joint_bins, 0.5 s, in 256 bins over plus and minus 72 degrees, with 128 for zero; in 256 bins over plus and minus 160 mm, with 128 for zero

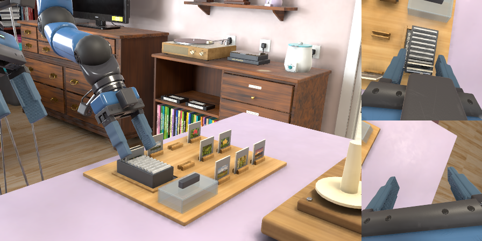R joints 3 6 111 2 -81 146, 585 -229 207, 59 2 -81, 44 -85 30, 94. L joints -25 4 87 -15 -56 25, 563 47 69, 61 -4 -79, -7 -100 0, 59. Torso joints 793. Camera 1096 -548 378, -56 78 -30, 81 59 4

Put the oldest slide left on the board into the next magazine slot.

128 128 128 128 128 128 255 131 127 135 131 122 123 161 128
